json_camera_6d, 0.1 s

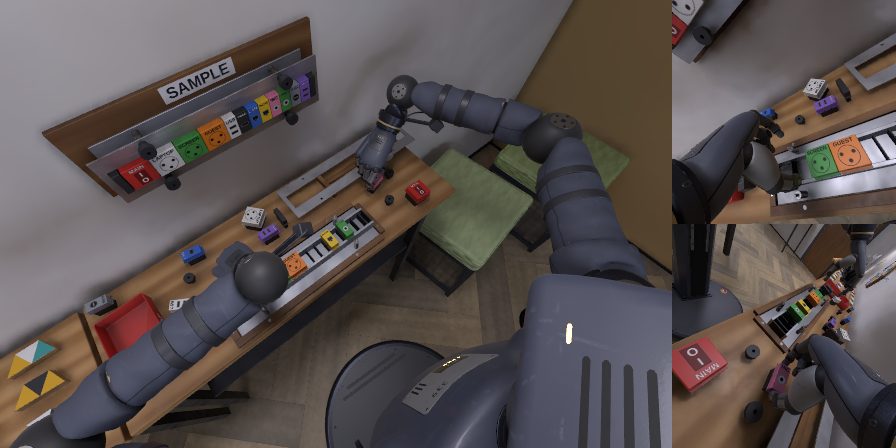R 104 -119 827, 1 48 88, -58 71 -38, 27, tips 15 17 124, 15 74 125, 6 44 75, -10 40 66, -22 39 59. L -171 101 647, 1 49 87, 77 56 -32, 43, tips 14 -7 124, 14 -86 125, 6 -43 70, -10 -41 61, -22 -40 55. Base. Camera 711, -2 -48 -88
{"right": {"position": [0.104, -0.119, 0.827], "rotation": [0.811, 0.506, -0.293, -0.585, 0.714, -0.385], "gripper": 0.027, "thumb": [0.015, 0.017, 0.124], "index": [0.015, 0.074, 0.125], "middle": [0.006, 0.044, 0.075], "ring": [-0.010, 0.040, 0.066], "little": [-0.022, 0.039, 0.059]}, "left": {"position": [-0.171, 0.101, 0.647], "rotation": [0.644, -0.672, 0.367, 0.765, 0.558, -0.321], "gripper": 0.043, "thumb": [0.014, -0.007, 0.124], "index": [0.014, -0.086, 0.125], "middle": [0.006, -0.043, 0.070], "ring": [-0.010, -0.041, 0.061], "little": [-0.022, -0.040, 0.055]}, "base": [0.000, 0.000, 0.000]}

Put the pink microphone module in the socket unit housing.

{"right": {"position": [0.103, -0.119, 0.827], "rotation": [0.811, 0.506, -0.294, -0.585, 0.714, -0.384], "gripper": 0.011, "thumb": [0.016, 0.031, 0.122], "index": [0.016, 0.060, 0.122], "middle": [0.006, 0.043, 0.072], "ring": [-0.010, 0.040, 0.063], "little": [-0.021, 0.040, 0.057]}, "left": {"position": [-0.237, 0.118, 0.639], "rotation": [0.368, -0.814, 0.449, 0.930, 0.313, -0.194], "gripper": 0.043, "thumb": [0.014, -0.006, 0.124], "index": [0.014, -0.087, 0.125], "middle": [0.006, -0.043, 0.074], "ring": [-0.010, -0.040, 0.062], "little": [-0.021, -0.039, 0.056]}, "base": [0.000, 0.000, 0.000]}
